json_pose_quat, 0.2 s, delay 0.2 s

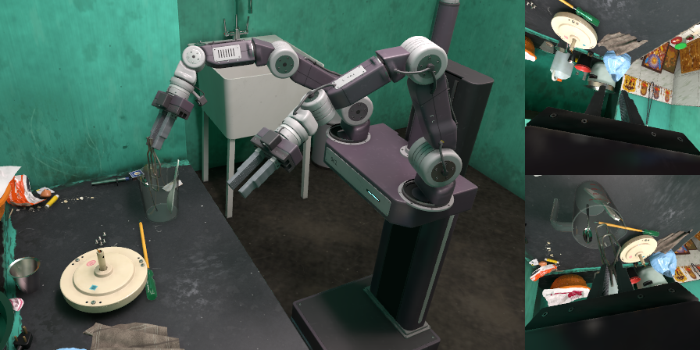R 693 -222 249, 58 32 -75, -40 91 9, 16. L 596 156 316, 84 23 -48, -27 96 -1, 29. Camera 933 951 896, -37 -76 -54, -91 42 3
{"right": {"position": [0.693, -0.222, 0.249], "rotation": [0.337, -0.176, 0.918, 0.111], "gripper": 0.016}, "left": {"position": [0.596, 0.156, 0.316], "rotation": [0.504, -0.118, 0.853, 0.066], "gripper": 0.029}}

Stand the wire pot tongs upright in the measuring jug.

{"right": {"position": [0.704, -0.215, 0.176], "rotation": [0.297, -0.182, 0.933, 0.092], "gripper": 0.000}}
